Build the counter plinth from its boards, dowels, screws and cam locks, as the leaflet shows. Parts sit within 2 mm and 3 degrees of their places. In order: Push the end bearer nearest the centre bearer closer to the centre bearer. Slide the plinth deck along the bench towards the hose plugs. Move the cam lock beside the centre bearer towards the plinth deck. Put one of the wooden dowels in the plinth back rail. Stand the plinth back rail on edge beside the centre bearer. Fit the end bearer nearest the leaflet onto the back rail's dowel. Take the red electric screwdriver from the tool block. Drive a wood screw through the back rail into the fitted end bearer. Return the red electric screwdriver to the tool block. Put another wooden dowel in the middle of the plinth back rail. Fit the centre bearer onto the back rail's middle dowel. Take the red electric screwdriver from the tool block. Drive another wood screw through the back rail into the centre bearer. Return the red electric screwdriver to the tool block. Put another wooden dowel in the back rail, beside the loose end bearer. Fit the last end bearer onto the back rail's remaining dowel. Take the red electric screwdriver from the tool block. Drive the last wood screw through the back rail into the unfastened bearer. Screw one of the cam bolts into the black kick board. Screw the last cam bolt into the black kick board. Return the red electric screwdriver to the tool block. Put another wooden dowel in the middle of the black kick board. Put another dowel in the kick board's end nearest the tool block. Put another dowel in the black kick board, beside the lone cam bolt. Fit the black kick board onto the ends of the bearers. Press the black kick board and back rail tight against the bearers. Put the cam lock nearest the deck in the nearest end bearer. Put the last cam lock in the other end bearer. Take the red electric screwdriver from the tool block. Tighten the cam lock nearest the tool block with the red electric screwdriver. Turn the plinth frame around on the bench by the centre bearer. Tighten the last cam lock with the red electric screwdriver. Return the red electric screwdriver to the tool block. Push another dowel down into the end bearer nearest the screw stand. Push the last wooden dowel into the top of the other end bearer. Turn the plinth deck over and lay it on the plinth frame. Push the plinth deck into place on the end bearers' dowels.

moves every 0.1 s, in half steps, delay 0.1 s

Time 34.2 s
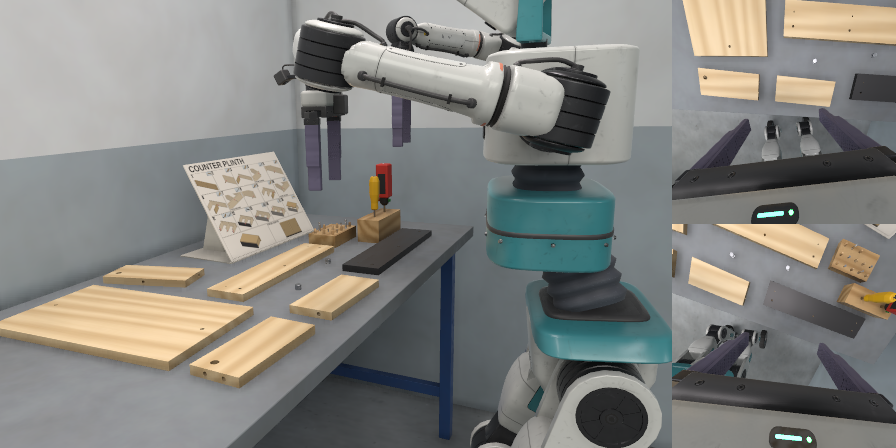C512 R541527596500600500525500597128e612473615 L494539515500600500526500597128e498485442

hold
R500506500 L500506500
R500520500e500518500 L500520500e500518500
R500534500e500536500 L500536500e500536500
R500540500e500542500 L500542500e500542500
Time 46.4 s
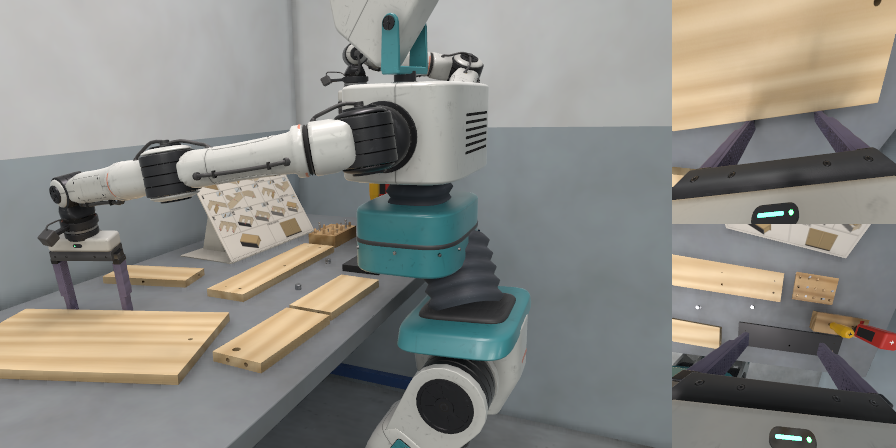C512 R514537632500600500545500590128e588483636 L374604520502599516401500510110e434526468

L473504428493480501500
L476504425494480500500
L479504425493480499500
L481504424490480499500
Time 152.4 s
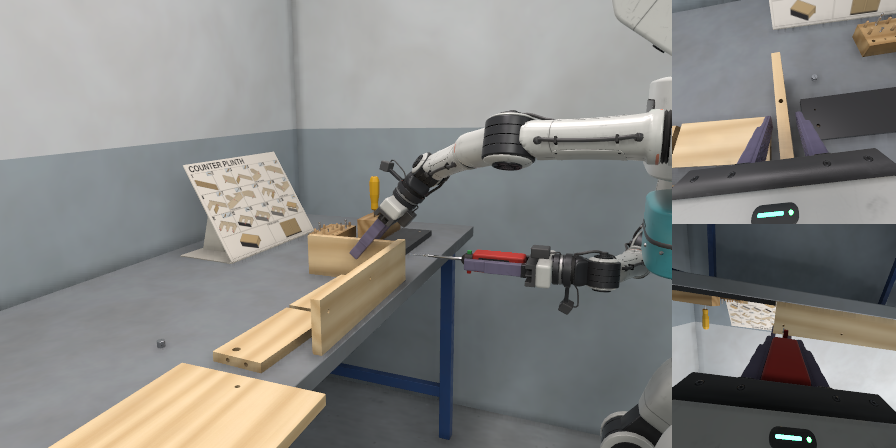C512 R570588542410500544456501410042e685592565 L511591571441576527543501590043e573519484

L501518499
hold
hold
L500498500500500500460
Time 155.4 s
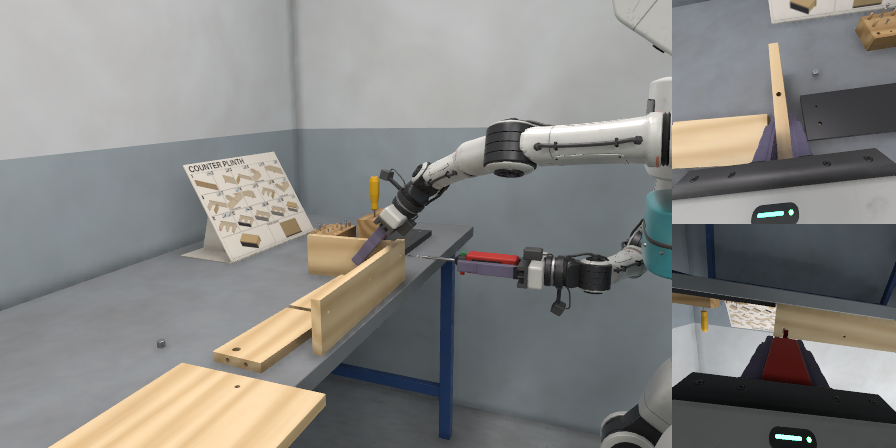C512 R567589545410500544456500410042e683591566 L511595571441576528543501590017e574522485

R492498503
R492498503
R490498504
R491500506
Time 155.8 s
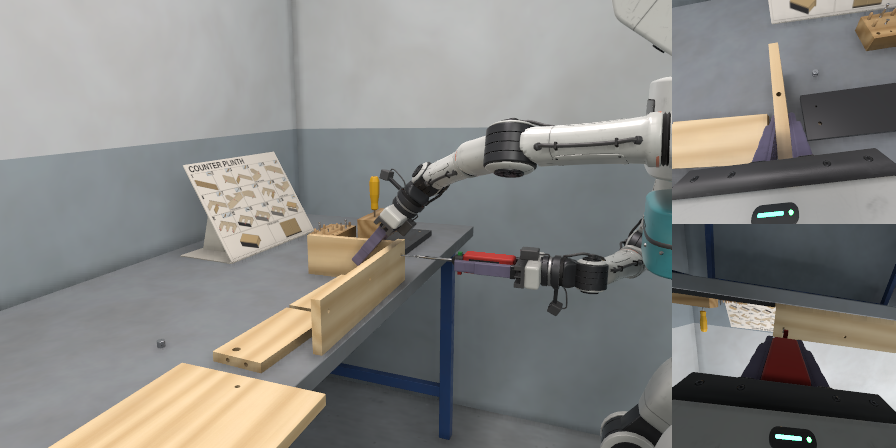C512 R565589545410500544456500410042e682591566 L511595571441576528543501590017e574522485

R494500503
R499500501
hold
hold
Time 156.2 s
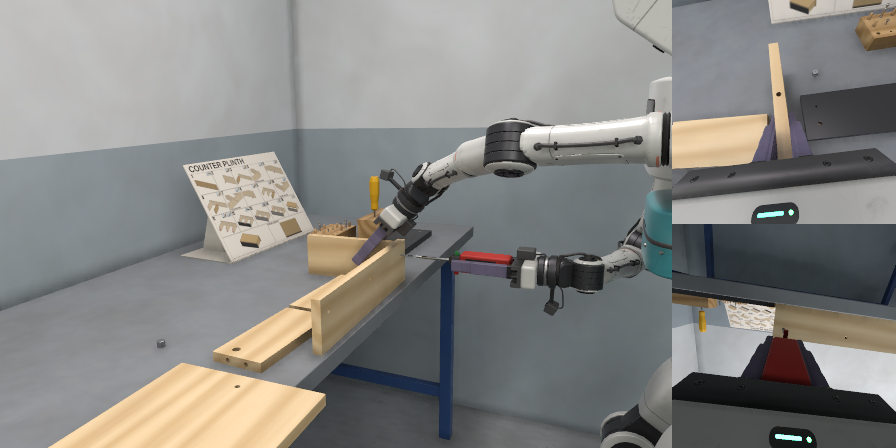C512 R564589546410500544456500410042e681591566 L511595571441576528543501590017e574522485

hold
hold
R501500499
hold
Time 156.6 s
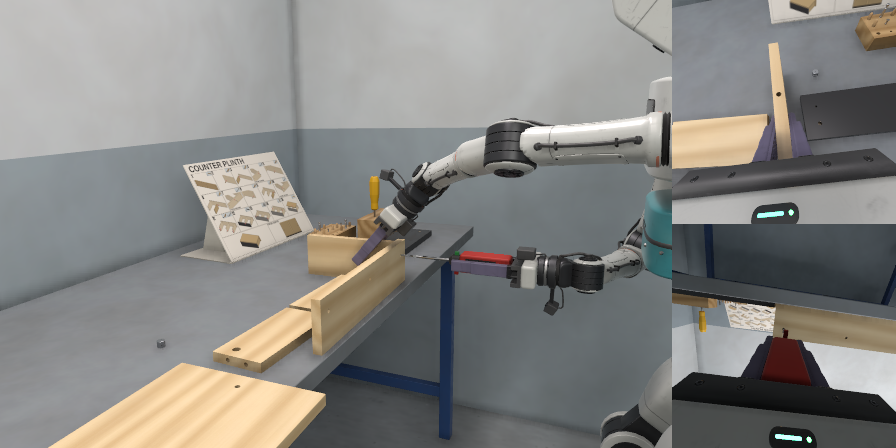C512 R564589546410500544456500410042e681591566 L511595571441576528543501590017e574522485

hold
hold
R494500503
R489500506
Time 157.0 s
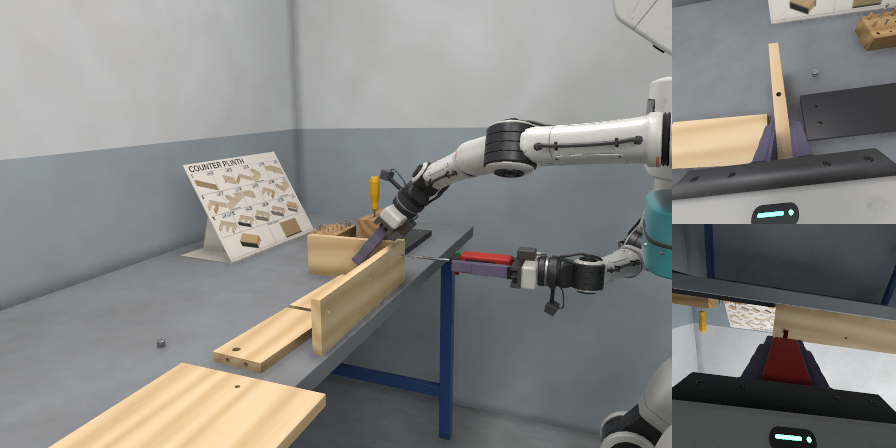C512 R564590546410500544456500410042e681591566 L511595571441576528543501590017e574522485

R487498507
R487498507
R489500506 L503500497
R492500503 L507500496
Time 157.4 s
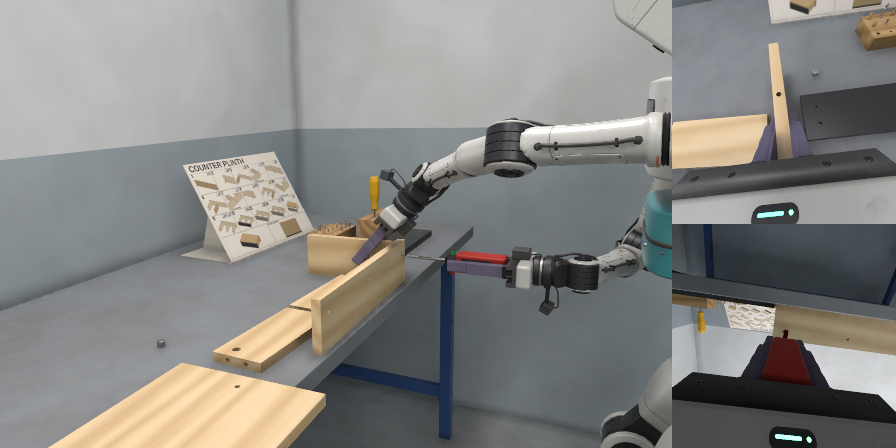C512 R562590547410500544456500410042e680591566 L511595571441576528543501590017e574522485

R493500504 L511500494
R489498506 L516500493
R486500508 L518500493
R483496511 L521500496
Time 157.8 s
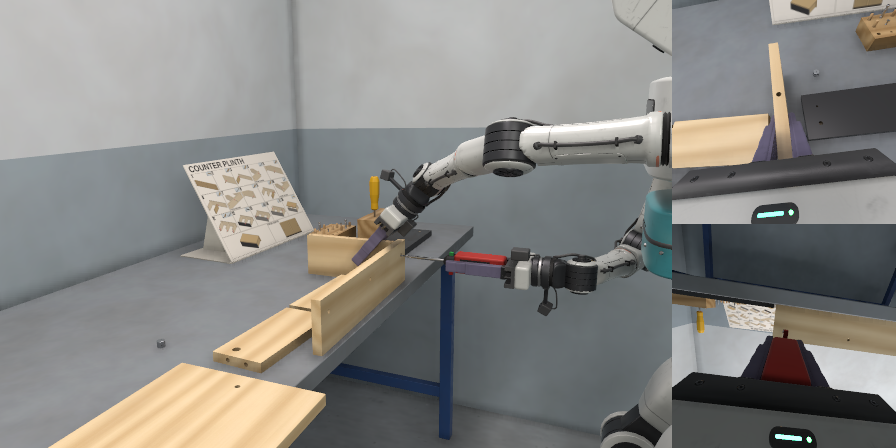C512 R561590547410500543457500410042e680591566 L511595571440575528543501590017e573521484

R483496514 L523502497
hold
hold
L524502499
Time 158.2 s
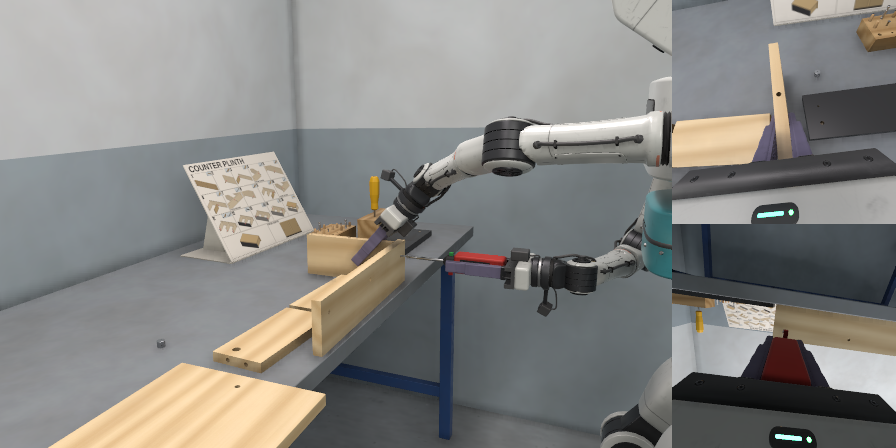C512 R561590547410499543457500410042e679591566 L511594570440575528543501590017e573521483

hold
hold
R483498514
R480498517
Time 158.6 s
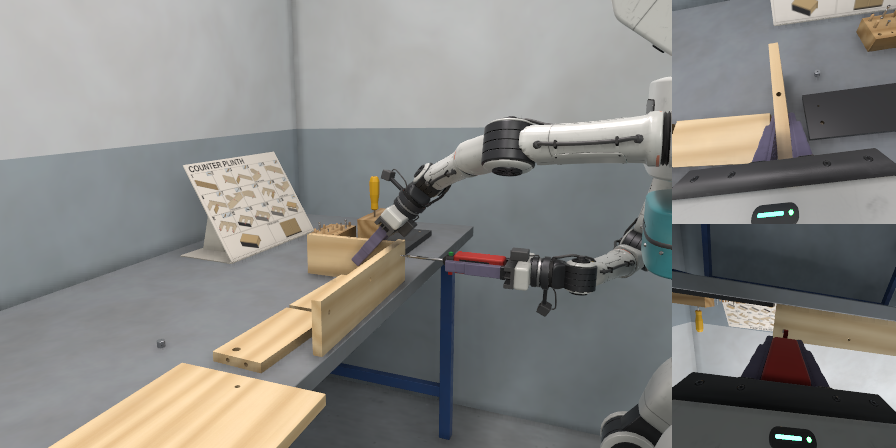C512 R561590547410499543457500410042e679591566 L511594570440575528543501590017e573521483

R477500517
R476500518
hold
R479498518
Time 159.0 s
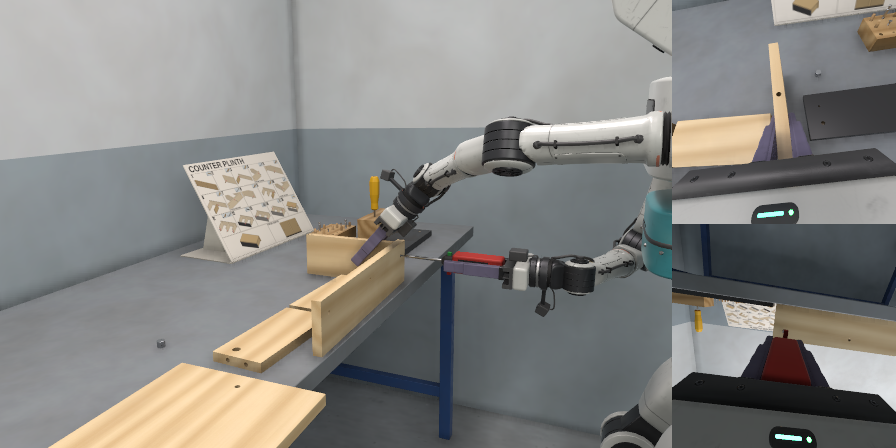C512 R560590547410498543457500410042e679591566 L510594570440575527543501590017e573521483

R477498520
hold
R477500520
R477500520
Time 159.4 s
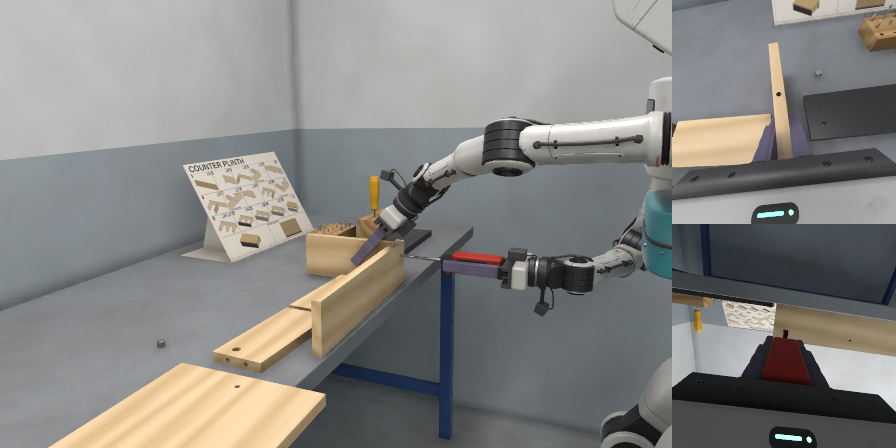C512 R559590547410499543457500410042e678591566 L510594570440575527542501591017e573521483

R477498520
R477498520
R477498520
R476500521
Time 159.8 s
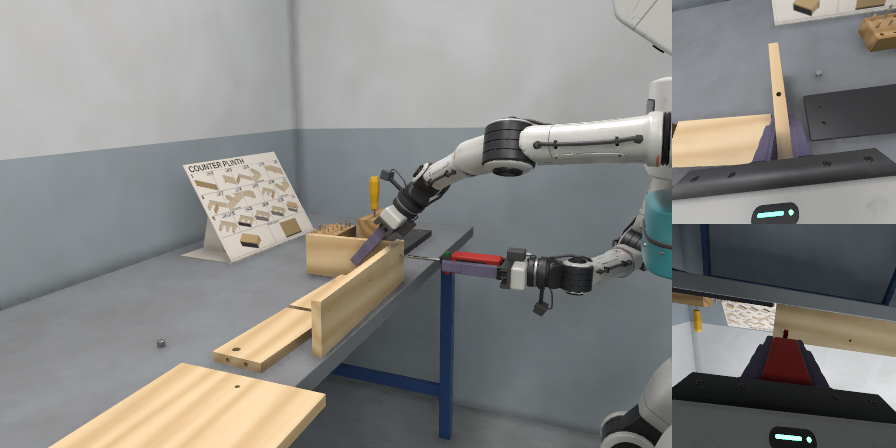C512 R559590547410499543457500410042e678591566 L510594570440575527542502591017e573521483

hold
R477498520497502497500
R477498520
hold
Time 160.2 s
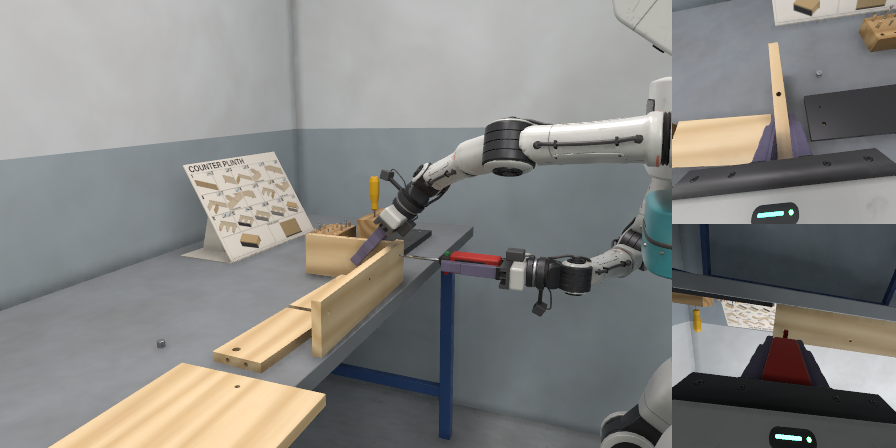C512 R559590547410498543457501410042e678591566 L510594570439575527542502591017e573521483

R477498523
hold
R476498521
hold
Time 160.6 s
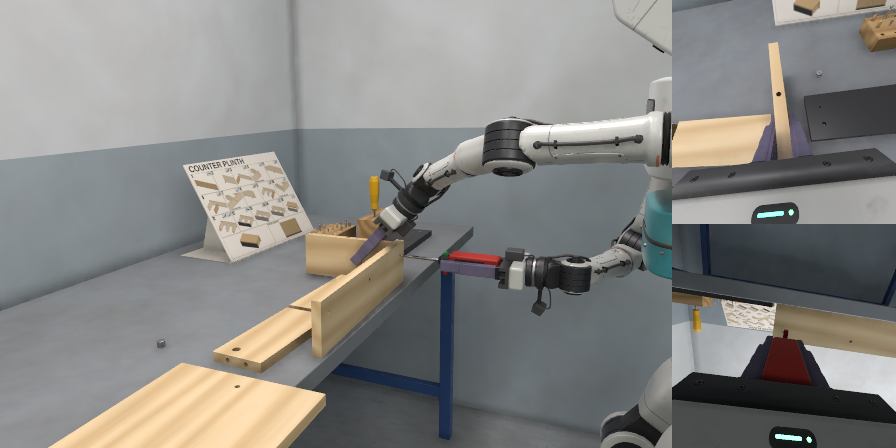C512 R558590548410499543457501410042e678591566 L510594570439575527542502591017e573521483

R476498521
hold
hold
R476498521
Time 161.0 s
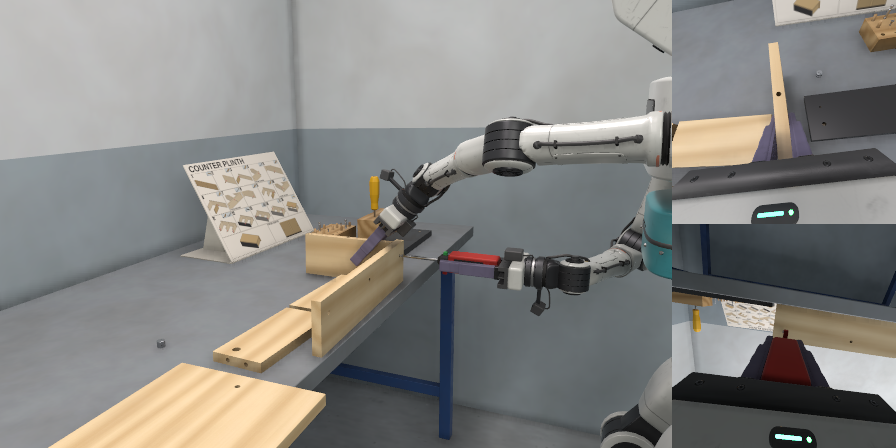C512 R558590548410499543457501410042e677590566 L510594570439575527542502591017e573521483

hold
hold
R476498521
hold
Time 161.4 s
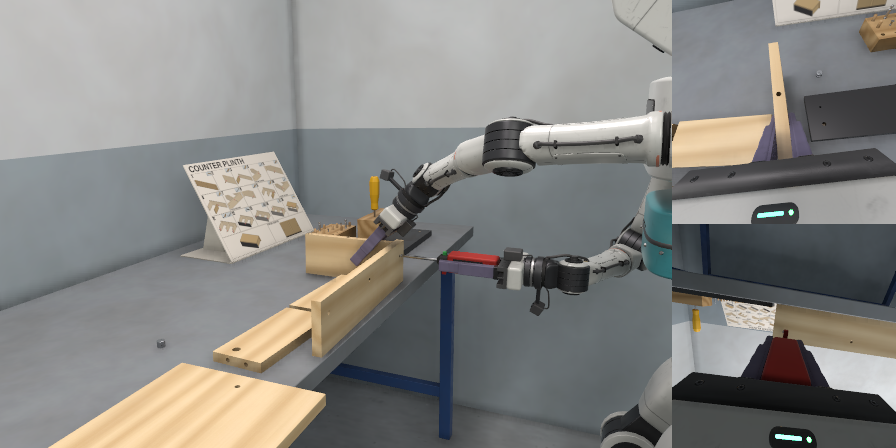C512 R558590548410499543457501410042e677590566 L510594570439575527542502591017e573521484

hold
R477498523
hold
R476498521
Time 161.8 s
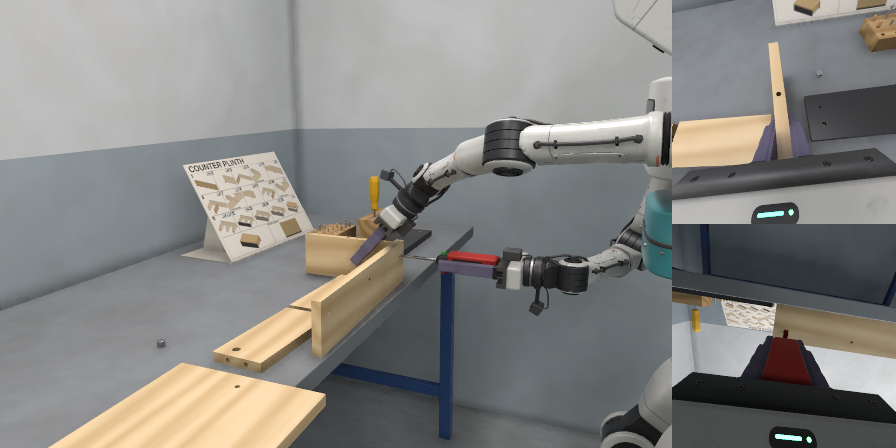C512 R557590548410499543457501410042e677590566 L510594570439575526542502591017e573521484

hold
R477498523
R477498523
hold
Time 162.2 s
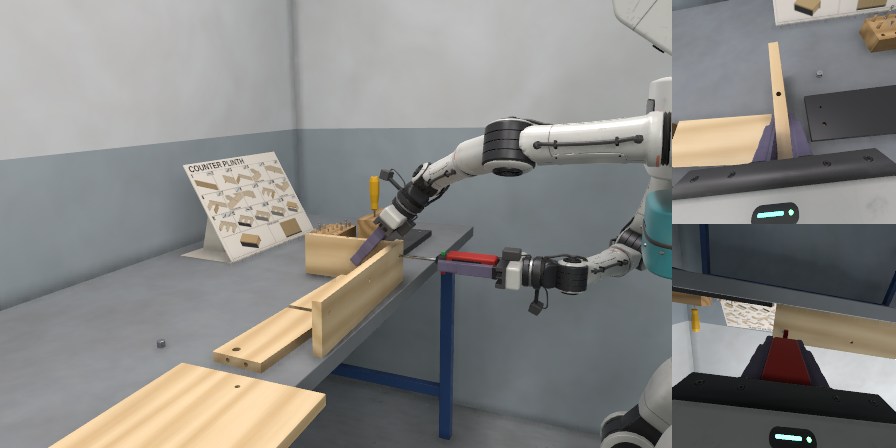C512 R557590548410499543457501410042e677590566 L510594570440575527542501591018e573521483

R477500523
R476500521
hold
R477498523
